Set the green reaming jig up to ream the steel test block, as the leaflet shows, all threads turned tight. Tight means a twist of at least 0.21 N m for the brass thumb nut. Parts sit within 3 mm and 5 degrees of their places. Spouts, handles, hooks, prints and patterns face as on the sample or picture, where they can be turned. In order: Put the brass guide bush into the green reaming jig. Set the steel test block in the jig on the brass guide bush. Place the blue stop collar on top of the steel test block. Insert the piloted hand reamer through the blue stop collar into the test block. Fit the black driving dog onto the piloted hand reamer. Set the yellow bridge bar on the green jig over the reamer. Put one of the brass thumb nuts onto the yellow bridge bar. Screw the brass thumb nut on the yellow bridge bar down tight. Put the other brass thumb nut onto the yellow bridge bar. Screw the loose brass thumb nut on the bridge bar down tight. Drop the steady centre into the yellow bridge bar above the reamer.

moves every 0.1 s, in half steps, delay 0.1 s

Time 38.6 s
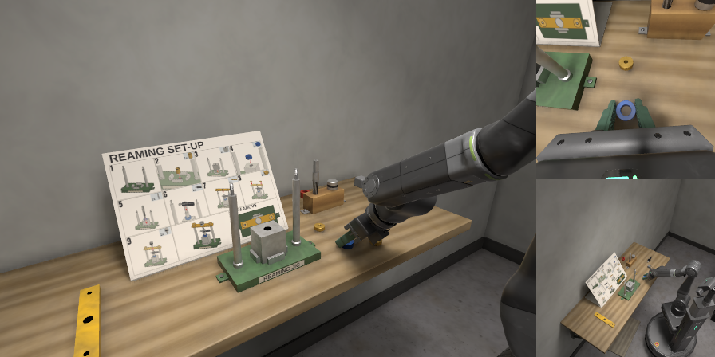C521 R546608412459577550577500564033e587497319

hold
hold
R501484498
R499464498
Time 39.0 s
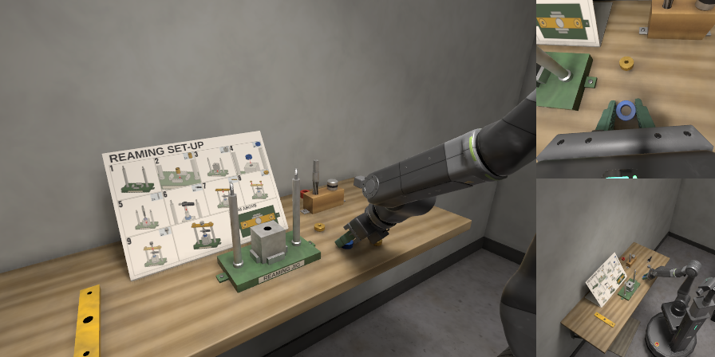C521 R545608412459577550577500564033e587497319

R492448493
R479440487
R458436475500502500500
R440436463
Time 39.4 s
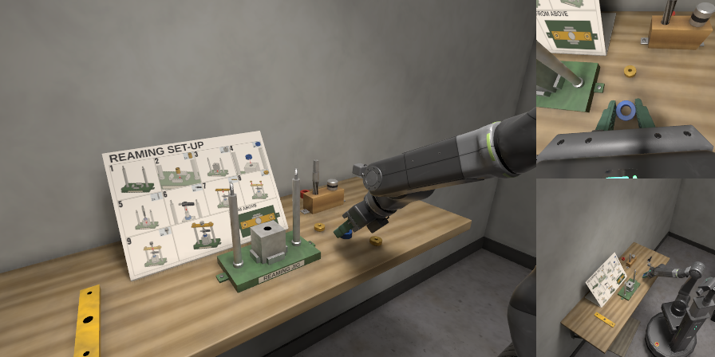C521 R543598410459577550577500563033e591497311

R432440456
R428444455
R426446455499502502500
R423450456
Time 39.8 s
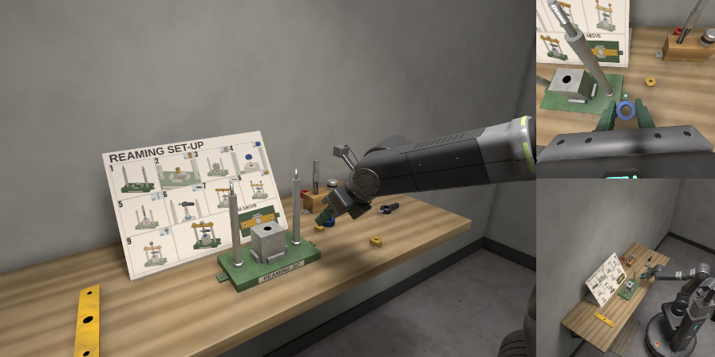C521 R529585401460577550578499563033e599498305

R417456462
R414464472499502502500
R413478490
R417494511
